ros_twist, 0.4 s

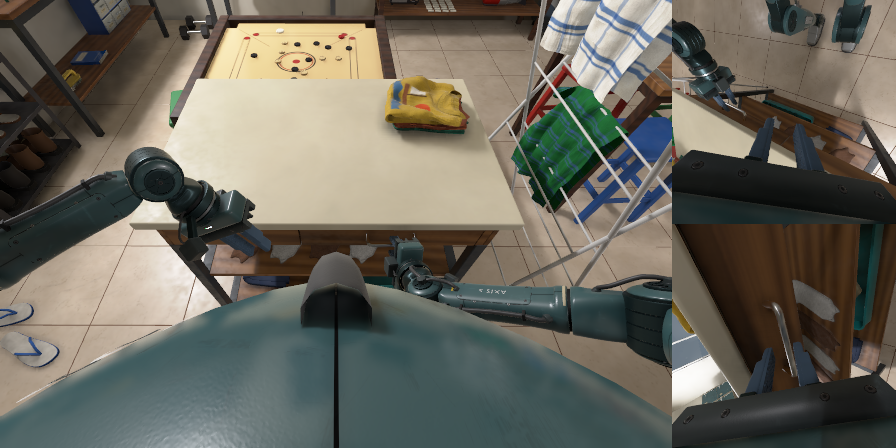R 482 -140 711, 83 11 -55, -55 0 -83, 27. L 390 145 868, -1 -46 -89, 0 89 -46, 28. Base. Head 0 55. Camera 101 0 1352, 57 0 -82, 0 -100 0

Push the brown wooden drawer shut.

right_twist: {linear: {x: -0.113, y: -0.021, z: 0.084}, angular: {x: -0.02, y: 0.09, z: 0.02}}
right_gripper: {position: 0.027}
left_twist: {linear: {x: 0.000, y: 0.000, z: 0.000}, angular: {x: 0.00, y: 0.00, z: 0.00}}
left_gripper: {position: 0.028}
cmd_vel: {linear: {x: 0.000, y: 0.000}, angular: {z: 0.000}}
head: {pan: 0.00, tilt: 0.00}
